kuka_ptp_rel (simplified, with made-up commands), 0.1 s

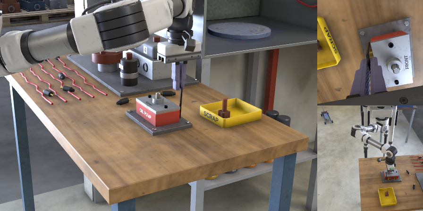R joints 52 107 -90 99 -74 87 136, 752 -12 115, 0 0 -100, -100 -1 0, 4. Torso joints 583. Base. Camera 111 -1075 528, 45 82 -36, 88 -48 1

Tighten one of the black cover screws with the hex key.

PTP_REL {A1 -0.04, A2 0.46, A3 0.45, A4 -0.38, A5 0.53, A6 0.48, A7 -0.21}
GRIP(0.0)
